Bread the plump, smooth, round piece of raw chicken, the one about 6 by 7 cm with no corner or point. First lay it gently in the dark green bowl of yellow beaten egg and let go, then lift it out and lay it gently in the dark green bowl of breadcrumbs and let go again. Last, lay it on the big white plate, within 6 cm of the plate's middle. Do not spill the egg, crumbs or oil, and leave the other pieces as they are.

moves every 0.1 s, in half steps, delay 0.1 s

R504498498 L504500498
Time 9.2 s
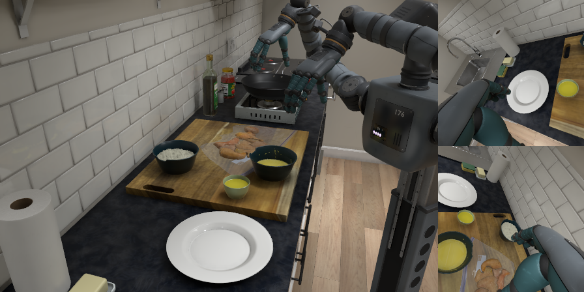C525 R543572556500600500411500454096t515488623i521606624m504606625r487607622l472604602e592572602 L554576475500600500589500546096t515512623i521394624m504394625r487393622l472396602e615540431

hold
Ri501500500r500489501l500498501
Ri502500500m501500500r500458494l502476507
R504500500m502500500r502436467l506446496
Rm502500500r503448447l507438468
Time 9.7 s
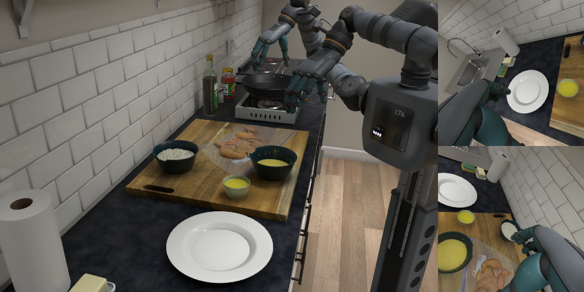C525 R544571556500600500411500454096t515488623i523605624m505606625r488565615l474579609e592572602 L554576474500600500589500546096t515512623i521394624m504394625r487393622l472396602e615540431

Ri501500500r502476454l504461454
Rr501496475l502487462
Rr500500493l500501484
Ri500498501r500500496l501500495
R503508501500496500500t500506501i500491501m500494500l501500497e496510502 L509498491
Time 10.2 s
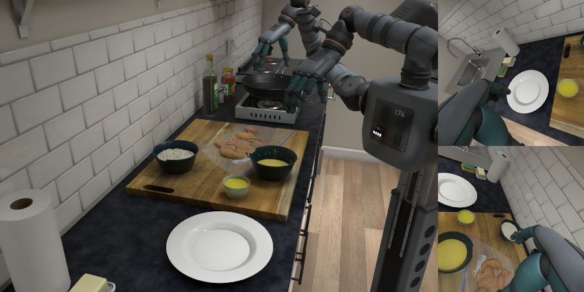C525 R544572556500600500411500454096t515488623i524605624m506606625r490540567l478539562e592572602 L554576474500600500589500546096t515512623i521394624m504394625r487393622l472396602e615540431

R503524505500490500500t500511501i500486501m500488500e494528506 L518498474
R503534510501486502500t500511501i500488500m500488500l500500499e493544508 L523500463
R503540510501484502500t500506500i500497499m500490500e505538509 L522500461
R501544511500482500500t500506500i500498500e529524512 L522500461
R500550513500478500500i500498500m500498500e553514515 L525500457
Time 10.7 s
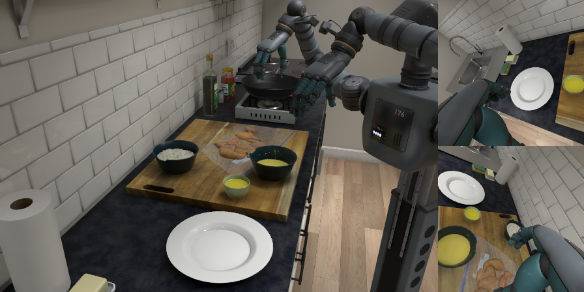C525 R543581559500600500418500443077t515500624i524592625m506592625r490540566l479539560e595581605 L559576466500600500589500546096t515512623i521394624m504394625r487393622l472396602e621542423

R502566517500472500500t500502500i500498500m500499500e561512513 L529498448
R502580521500468500500t500501500 L534498441
R501588522498468501500 L535500438
R500590525498468501500 L531500443
R499592528501466502500 L522500456
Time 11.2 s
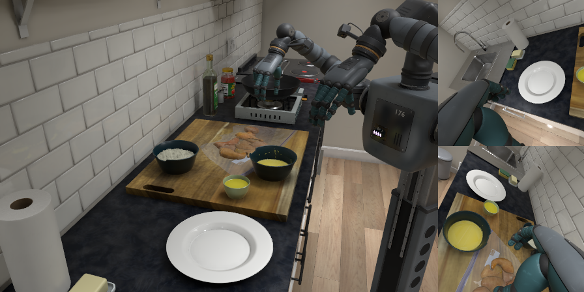C525 R543603564500600499438499421073t515503624i523590625m506591625r490540566l478539560e609586607 L567576450500600500589500546096t515512623i521394624m504394625r487393622l472396602e631546411

R499592528501466502500 L515500474
R499588528500466500500 L510500488
R499582528500466500500
R499578528501466502500
R500572525501466502500
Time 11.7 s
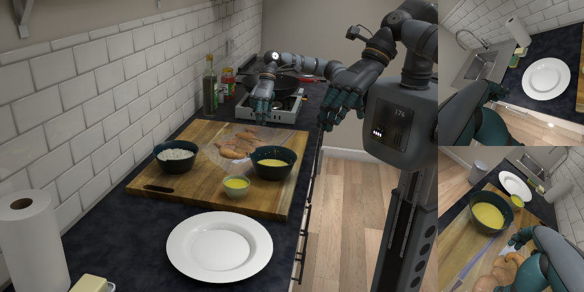C525 R541627572500600498467498406073t515503624i523590625m506591625r490540566l478539560e610590607 L569576447500600500589500546096t515512623i521394624m504394625r487393622l472396602e633548409

R501562522501468502500
R501550520501474502500
R501534515501482502500
R502518508500488500500
R504506503
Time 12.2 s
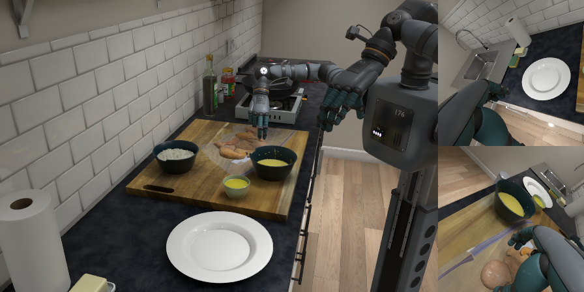C525 R541640577500600498488498401073t515503624i523590625m506591625r490540566l478539560e605591607 L569576447500600500589500546096t515512623i521394624m504394625r487393622l472396602e633548409

hold
hold
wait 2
L506498499
R504498498
hold
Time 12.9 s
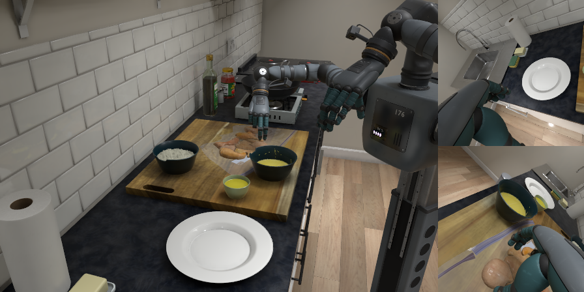C525 R541640577500600498488498401073t515503624i523590625m506591625r490540566l478539560e605591607 L569576447500600500589500546096t515512623i521394624m504394625r487393622l472396602e633548409

L504500498
hold
Rt500502500i500499500m500498500
R504510503501496502500t500504500i500497500
R503524505503494501500t500502500i500499500m500499500
R502536504502494499500m500499500
R501540502
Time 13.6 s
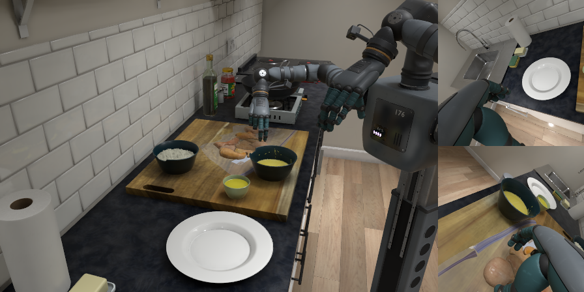C525 R541644578500600499491499400068t515505624i523588625m506589625r490540566l478539560e604591607 L569576447500600500589500546096t515512623i521394624m504394625r487393622l472396602e633548409

R503532501
R504524500
R504518498
R502516499
R502510499
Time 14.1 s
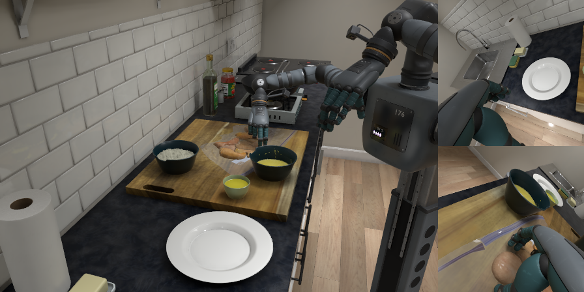C525 R541652578500600499492499400068t515505624i523589625m506589625r490540566l478539560e603592607 L569576447500600500589500546096t515512623i521394624m504394625r487393622l472396602e633548409

hold
hold
R504500500
R504504498
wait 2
Rm501501500
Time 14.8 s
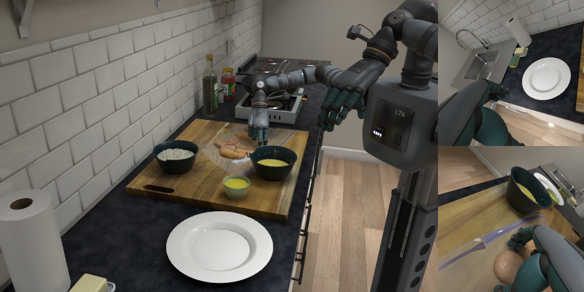C525 R541653578500600499492499400069t515504624i523589625m506588625r490540566l478539560e603592607 L569576447500600500589500546096t515512623i521394624m504394625r487393622l472396602e633548409

hold
Rt500504500i500496500m501497500
R503500501t500509500i500491500m500492500
R504496500t500513500i500487500m500488500
Rt500513500i500488500m500488500
Rt500511500i500489500m500488500
Rt500510500i500495500m500495500
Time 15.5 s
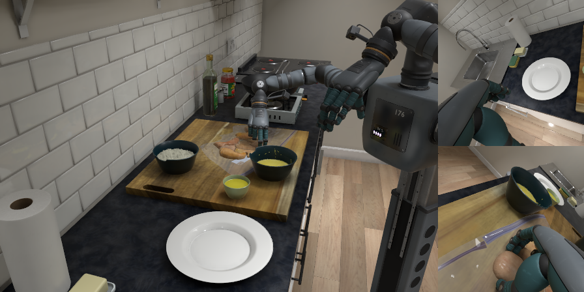C525 R541653578500600499492499400047t515515624i523575625m506578625r490540566l478539560e603592607 L569576447500600500589500546096t515512623i521394624m504394625r487393622l472396602e633548409

R502498499i500495500m500494500
Rt500500499i500499500m500498499
R502498499t500505499i500496500m500494499r500500499l500500499
Rt500510498i499493499m500492498r500500497l501500497
Rt501514498m500491498
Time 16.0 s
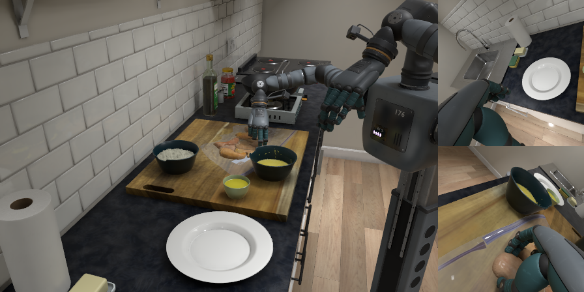C525 R541652578500600499492499400041t515516624i524571626m507574626r490540565l478539559e603591607 L569576447500600500589500546096t515512623i521394624m504394625r487393622l472396602e633548409

Ri499494499r500500497l501501497
Rt501512498i500494499m499493498r500500497l501501497
R504488498m499493498
R504476498r500500497l500500498
R503466501t500511498i499495499m500493498r500501497l500500498
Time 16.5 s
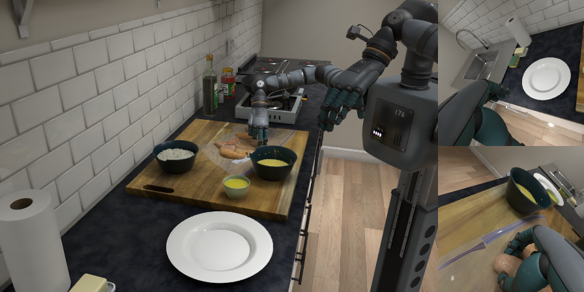C525 R541651578500600499492499400032t516521624i524567625m506570625r490540561l479540555e603591607 L569576447500600500589500546096t515512623i521394624m504394625r487393622l472396602e633548409

R503456501l500500498
R504446498r500501498l500501498e504504500
R504442498t500509499i500496499r500501498l500501498
R502454499t500507499m500495499
R502470499r500501499l500501499
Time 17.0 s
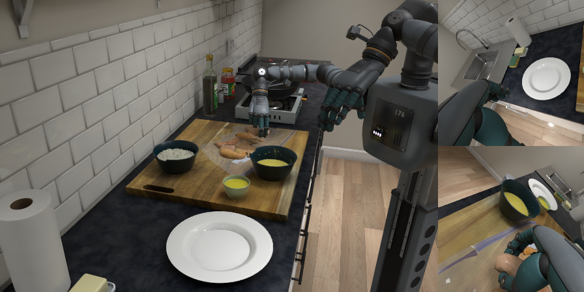C525 R541638578500600499492499400029t516523624i523566625m506569625r490541557l478541552e604591607 L569576447500600500589500546096t515512623i521394624m504394625r487393622l472396602e633548409

R502484499t500506499m500496499r499501499
Rt500505500i500498500r499501501l500500501
Rt500504500m500497500r500500502l501499502
Rt500504500r500499503l501499503
Rr500499503
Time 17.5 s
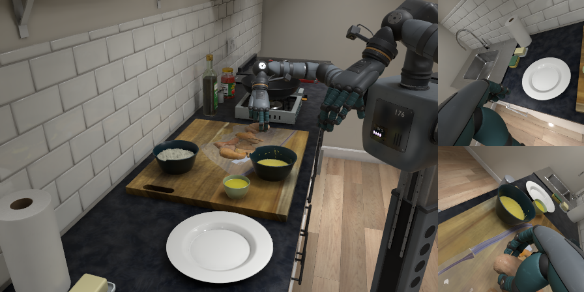C525 R541635578500600499492499400032t515520625i524566625m507569626r490542558l478541553e604591607 L569576447500600500589500546096t515512623i521394624m504394625r487393622l472396602e633548409

Rt500505499r500499503l500499503
R504494495501502502500t500504499i500498500r500499503
R504486482501506502500m500497499r500500503l500499502
R506476465500512500500l501500502
R508468443500520500500r500500502
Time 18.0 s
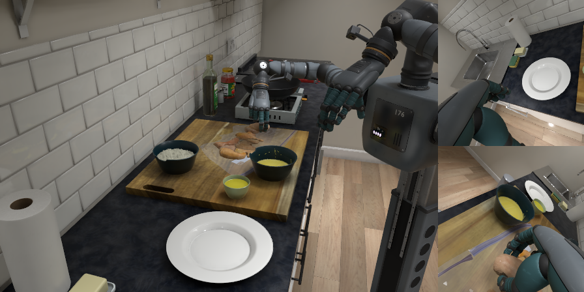C525 R541633576500600499488499401034t515518625i524566626m507569626r490541562l478539556e605591607 L569576447500600500589500546096t515512623i521394624m504394625r487393622l472396602e633548409

R509466423498528501500
R511474410498530501500l500500501
R513486405500530500500r500500501
R512494403500530500500
R511498401498532501500e473494496
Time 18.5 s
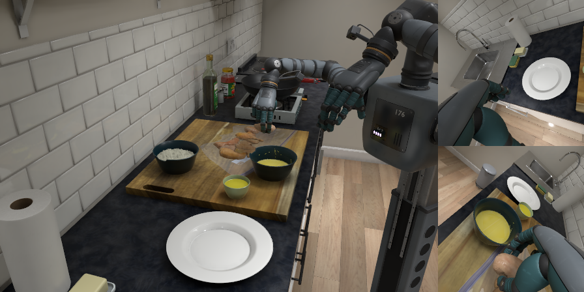C525 R543627553499600500463500407034t515518625i524566626m507569626r490541564l479540558e606588607 L569576447500600500589500546096t515512623i521394624m504394625r487393622l472396602e633548409

R511498401497532499500t500505500
R511500406497530499500
R509508416498528501500
R509516432498524501500
R508520460
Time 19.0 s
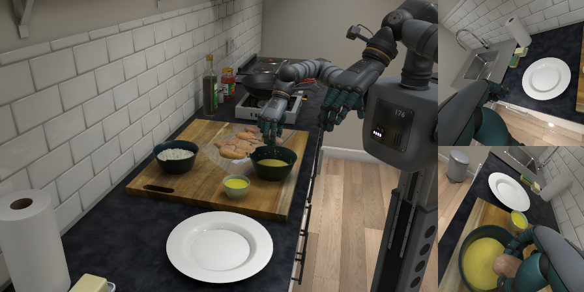C525 R545628528499600500440499420035t515518625i524566626m507569626r490541565l478540558e592587605 L569576447500600500589500546096t515512623i521394624m504394625r487393622l472396602e633548409

R505520484
R504512495
R502502499500502500500l500500501
hold
hold
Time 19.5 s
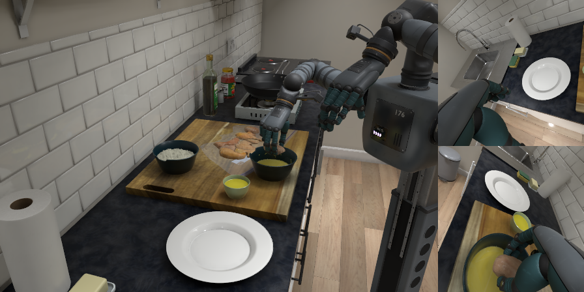C525 R546632524499600499436499423035t515518625i524566626m507569626r490541565l478539559e590587604 L569576447500600500589500546096t515512623i521394624m504394625r487393622l472396602e633548409

R503514501
R503532501
R502546499
R502552499
R503546501
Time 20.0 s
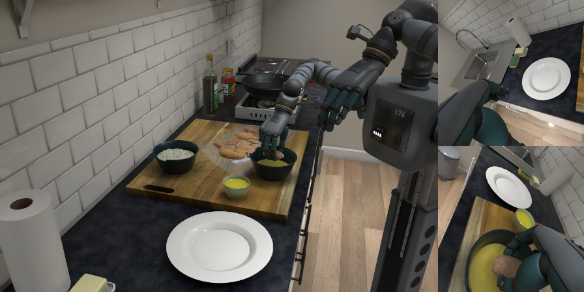C525 R546640524499600499436499423035t515517625i524566626m507569626r490541565l478540559e589586604 L569576447500600500589500546096t515512623i521394624m504394625r487393622l472396602e633548409

R503536501
R502530499
R504526498
R504522498
R504520498
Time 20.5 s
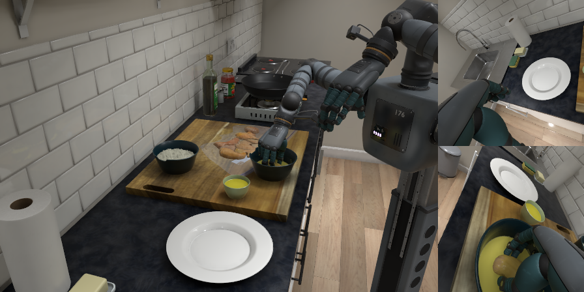C525 R546650524499600499436499423035t515518625i524566626m507569626r490541565l478540559e588587603 L569576447500600500589500546096t515512623i521394624m504394625r487393622l472396602e633548409

R503512501
hold
hold
hold
Rt500504499i500501500m500499499r500500501
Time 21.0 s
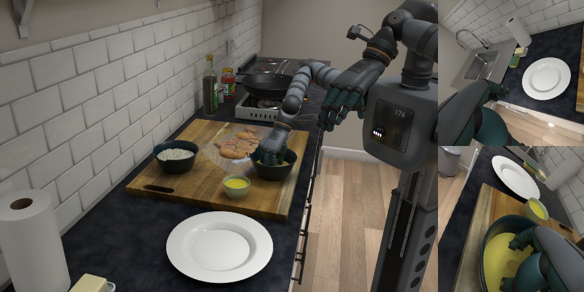C525 R546651524499600499436499423035t515518625i524566626m507569626r490541565l478540559e587587603 L569576447500600500589500546096t515512623i521394624m504394625r487393622l472396602e633548409

Rt500497500i500510501m500508500
Rt500489500i500520500m500517500
Rt500487499i499520499m499518499
Rt500487499i499516498m499515498
Rt500490499i500507499m499508499
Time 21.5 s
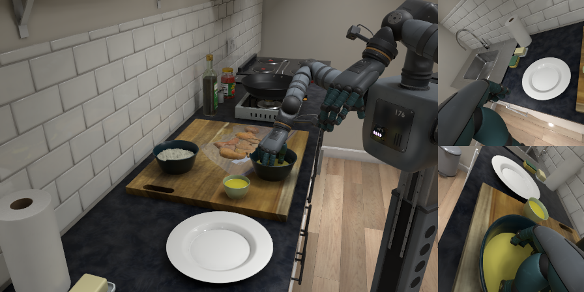C525 R546652524499600499436499423062t515508625i524586626m506585626r490541566l478540559e587587603 L569576447500600500589500546096t515512623i521394624m504394625r487393622l472396602e633548409

Ri500502500
Rt500498500m500503500
R502496499t500498500
R502490499
R499486503
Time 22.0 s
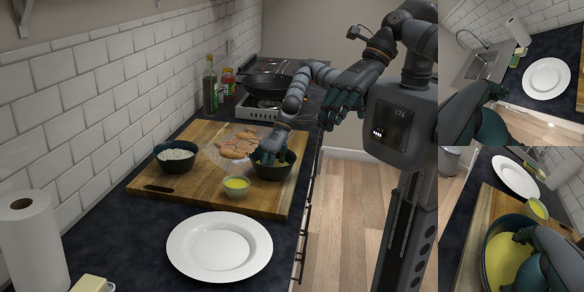C525 R545651525499600499436499423071t515504624i524590625m506590625r490541566l478540559e588587603 L569576447500600500589500546096t515512623i521394624m504394625r487393622l472396602e633548409

R499488507t500499500m501502500
R498492510t500501500m500499500
R498496508t500502500m500498500
R498498505
R502500504
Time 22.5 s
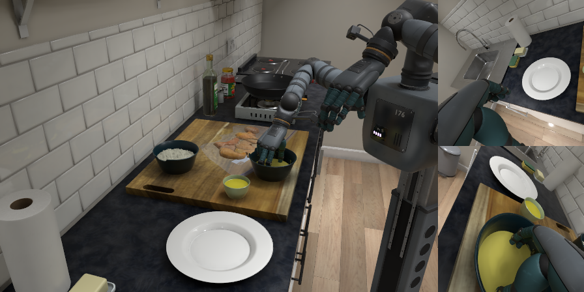C525 R544649527499600499436499423072t515503624i524589625m506591625r490541566l478540559e590586604 L569576447500600500589500546096t515512623i521394624m504394625r487393622l472396602e633548409

R503504501
R504508498
R502510499
R503510501
R504508500
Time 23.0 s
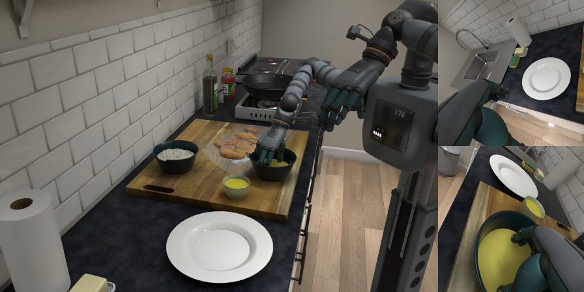C525 R544651527499600499436499423069t515505624i524589625m506590625r490541566l478540559e589586604 L569576447500600500589500546096t515512623i521394624m504394625r487393622l472396602e633548409

hold
Rt500498500
hold
hold
Rt500498500
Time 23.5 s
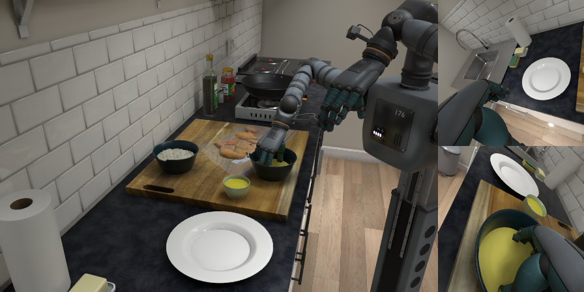C525 R544652527499600499436499423070t515505624i524589625m506590625r490541566l478540559e589586604 L569576447500600500589500546096t515512623i521394624m504394625r487393622l472396602e633548409

Rt500501500i500498500m500498500
Rt500507500i500493500m500493500
Rt500512500i500488500m500488500
Rt500512500i500488500m500488500
Rt500511500i500488500m500488500
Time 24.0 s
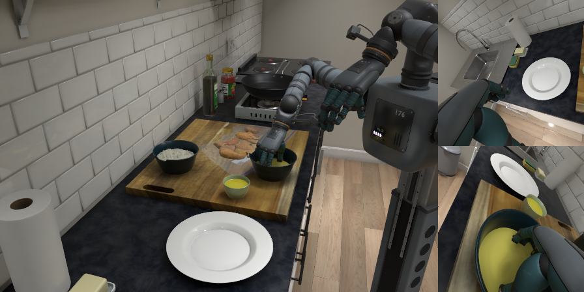C525 R544652527499600499436499423055t515511624i524581625m506581625r490541566l478540559e589586604 L569576447500600500589500546096t515512623i521394624m504394625r487393622l472396602e633548409

Rt500510500i500493500m500490500
Rt500510500i500495500m500495500
Rt500510500i500495500m500495500
Rt500503499i500497499m500498499
Rt501508499i499494499m500494499r500500498l501500498
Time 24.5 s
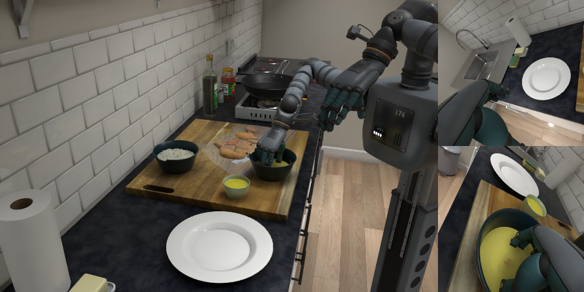C525 R545652527499600500436499423041t515516625i524572626m506573626r490541566l478540559e589586604 L569576447500600500589500546096t515512623i521394624m504394625r487393622l472396602e633548409

Rt501513498i499491499m500491498r500500497
Rt501514498i499492499l501500497
Rr500500497
R502490499t501512498i500494499m500494499r500500497l501500498
R502474499l500500498e505506502
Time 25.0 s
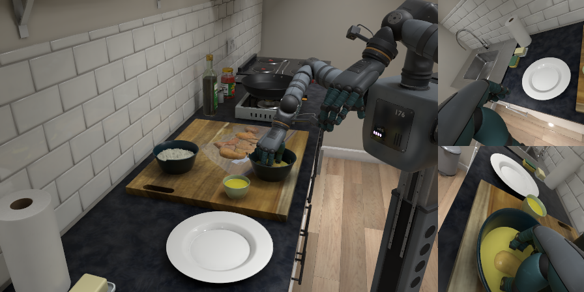C525 R544652527499600499436499423031t515521624i523566625m506568625r490541562l479540556e589586604 L569576447500600500589500546096t515512623i521394624m504394625r487393622l472396602e633548409

R504466498r500500497l500500498
R504462498t500506499l500500498
R503452501t500504499i500497499r500501497l500501498
R503438501t500503500i500498500m500497500r500501499
R504442498t500502500m500498500r500501500l500501500
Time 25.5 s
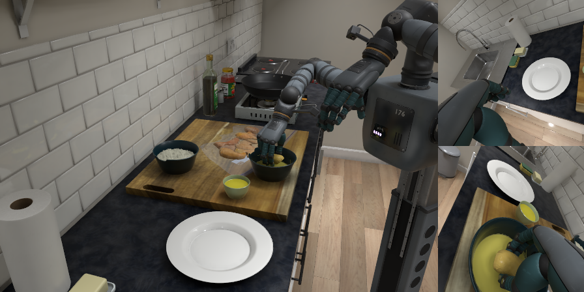C525 R544640527499600499436499423028t515522624i524564625m506566625r490541558l479540553e592586605 L569576447500600500589500546096t515512623i521394624m504394625r487393622l472396602e633547409

R504454498i500499500r500500502l500500502
R502474499r500500503l500499503
R502490499t500504499r500500504
Rt500504500r500500503l501499502
Rt500504500r500499503l501500502
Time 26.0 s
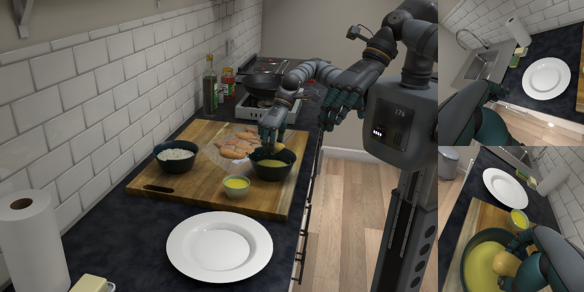C525 R544632527499600499436499423032t515519624i524565625m507567626r490541562l478540556e592586605 L569576447500600500589500546096t515512623i521394624m504394625r487393622l472396602e633547409

Rt500504500
Rl500500502
Rm500498499
R502500499r500500501
hold
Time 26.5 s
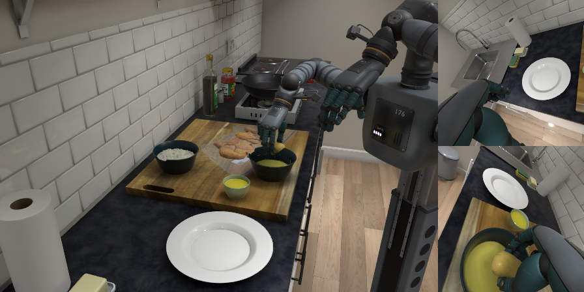C525 R544632527499600499436499423033t515518625i524565625m507567626r490540564l479539558e592586605 L569576447500600500589500546096t515512623i521394624m504394625r487393622l472396602e633547409

hold
R488492502500506500500
R466482505500514500500
R440476507500522500500
R422478510500530500500
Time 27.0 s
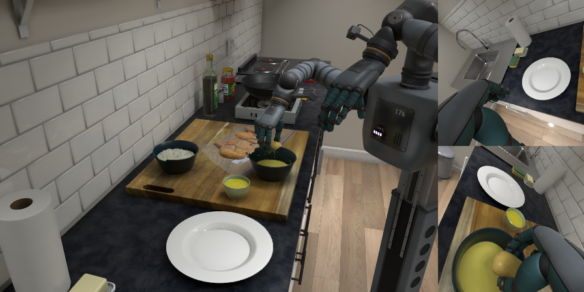C525 R539630528499600499431499428033t515518625i524565625m507567626r491540565l479539558e587587603 L569576447500600500589500546096t515512623i521394624m504394625r487393622l472396602e633547409

R409484512501534502500
R403490513501534502500
R400496513500534500500
R403498513501534502500
R403498513501534502500
